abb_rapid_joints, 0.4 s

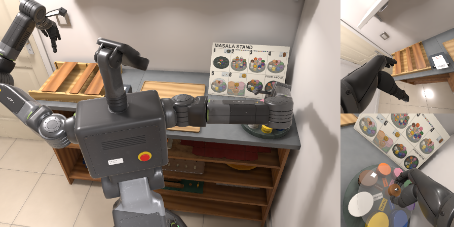R joints 79 114 -101 86 106 -33 -15, 234 -713 87, -1 0 -100, 93 -36 -1, 33, tips 15 22 125, 24 70 125, 6 69 125, -10 42 59, -21 41 53. L joints 112 45 -65 90 79 -102 41, 492 242 466, 1 0 -100, -100 2 -1, 96, tips 15 12 123, 21 -106 124, 4 -106 125, -13 -107 122, -28 -104 102. Torso joints 342. Base. Camera -759 -54 1053, 74 -12 -66, -20 -98 -5
T_ROB_R: MoveAbsJ [79.0,114.1,-101.1,85.9,106.1,-33.0,-15.1], vmax, fine, tool0;
T_ROB_R: g_MoveTo 32.7;
T_ROB_R: Set_thumb [15.2,21.9,124.5];
T_ROB_R: Set_index [23.7,70.2,125.4];
T_ROB_R: Set_middle [6.1,69.1,125.0];
T_ROB_R: Set_ring [-10.1,41.8,58.8];
T_ROB_R: Set_little [-21.2,40.8,53.3];
T_ROB_L: MoveAbsJ [111.5,45.0,-65.2,90.1,78.8,-102.3,40.6], vmax, fine, tool0;
T_ROB_L: g_MoveTo 96.0;
T_ROB_L: Set_thumb [15.1,12.0,123.1];
T_ROB_L: Set_index [21.1,-105.7,124.2];
T_ROB_L: Set_middle [4.0,-106.2,125.3];
T_ROB_L: Set_ring [-12.5,-106.9,121.5];
T_ROB_L: Set_little [-28.1,-104.4,102.2];
Set_torso [341.7];
Set_base [0.0,0.0,0.0];

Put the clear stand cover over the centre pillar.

T_ROB_R: MoveAbsJ [79.1,114.1,-101.4,85.8,106.3,-32.9,-15.3], vmax, fine, tool0;
T_ROB_R: g_MoveTo 33.8;
T_ROB_R: Set_thumb [15.4,20.8,124.6];
T_ROB_R: Set_index [23.5,71.1,125.2];
T_ROB_R: Set_middle [6.1,70.0,125.1];
T_ROB_R: Set_ring [-10.0,41.3,59.4];
T_ROB_R: Set_little [-21.3,40.1,53.7];
Set_base [-0.2,0.0,0.0];
